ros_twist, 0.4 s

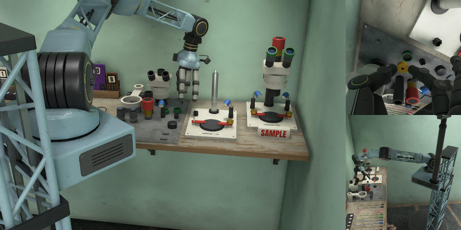R 796 360 105, -17 11 -98, -49 -87 -1, 22, tips 0 -25 175, 30 105 171, 0 20 177, -30 104 172. Base. Camera -305 -753 717, 62 66 -43, 73 -69 -1

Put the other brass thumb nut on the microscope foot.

twist: {linear: {x: -0.116, y: -0.237, z: 0.062}, angular: {x: 0.01, y: 0.01, z: 0.77}}
gripper: {position: 0.007}
thumb: {thumb_x: 0.000, thumb_y: 0.000, thumb_z: 0.000}
index: {index_x: 0.000, index_y: -0.015, index_z: 0.007}
middle: {middle_x: 0.000, middle_y: 0.000, middle_z: 0.000}
ring: {ring_x: 0.000, ring_y: -0.013, ring_z: 0.004}
cmd_vel: {linear: {x: 0.000, y: 0.000}, angular: {z: 0.000}}
